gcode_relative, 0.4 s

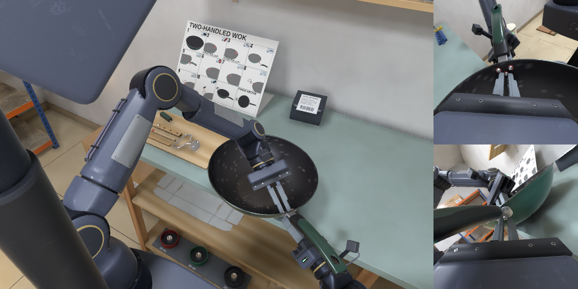R 424 -129 55, 48 87 10, 76 -36 -54, 7. L 448 -106 68, -44 -72 -53, -66 66 -35, 8. Base. Camera -70 -199 746, 64 38 -67, 51 -86 0

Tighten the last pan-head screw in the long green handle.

T1 G91 G1 X-1.1 Y-1.7 Z-0.4 A0.0 B0.0 C0.0 S4.5
T2 G91 G1 X2.4 Y6.6 Z2.4 A21.9 B21.5 C15.4 S9.0
